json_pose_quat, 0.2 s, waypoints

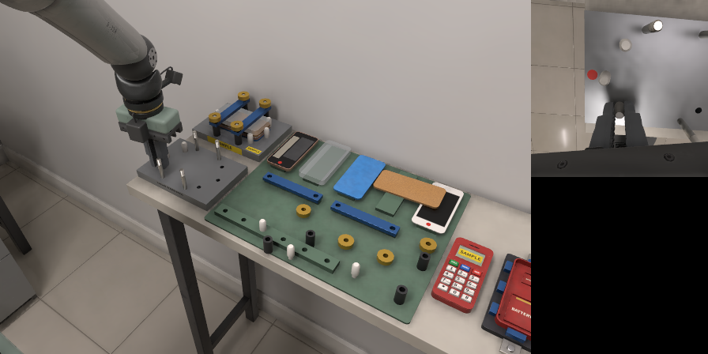R 528 100 891, 0 0 -100, 17 -98 0, 10. Base. Camera 98 -479 1439, 60 45 -66, 57 -82 -4
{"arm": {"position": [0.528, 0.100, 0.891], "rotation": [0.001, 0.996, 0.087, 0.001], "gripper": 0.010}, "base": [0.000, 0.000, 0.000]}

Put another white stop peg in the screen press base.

{"arm": {"position": [0.528, 0.100, 0.881], "rotation": [0.002, 0.996, 0.087, 0.000], "gripper": 0.000}}
